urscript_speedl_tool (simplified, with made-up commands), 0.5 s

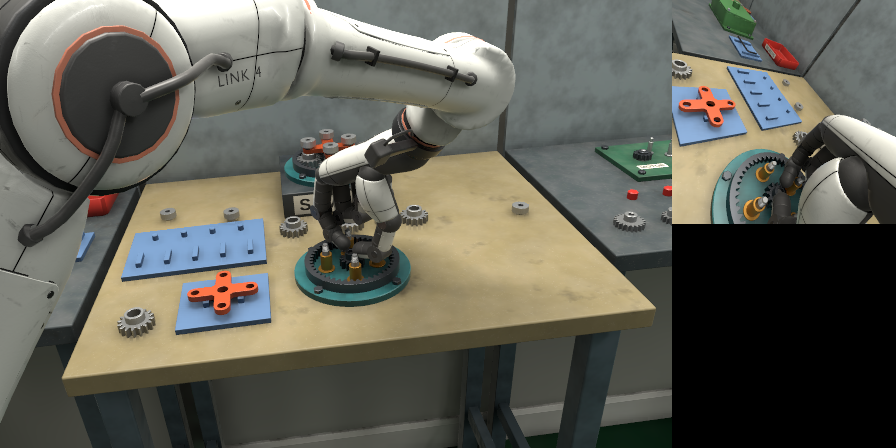R 1 410 683, -6 100 0, -69 -4 72, 2, tips 25 50 155, 26 81 157, 9 64 89, -14 61 79, -31 60 72. Base. Camera 1289, -3 47 88, 100 6 0

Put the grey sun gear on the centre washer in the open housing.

speedl(in_tool([0.000, 0.000, 0.000, 0.00, 0.00, 0.00]), a=5)
rq_move(240)
set_thumb([-0.005, -0.025, 0.006])
set_index([-0.004, 0.030, 0.009])
set_middle([0.000, -0.002, 0.008])
set_ring([0.000, -0.003, 0.005])
set_little([-0.002, -0.001, 0.003])
set_base([0.000, 0.000, 0.000])
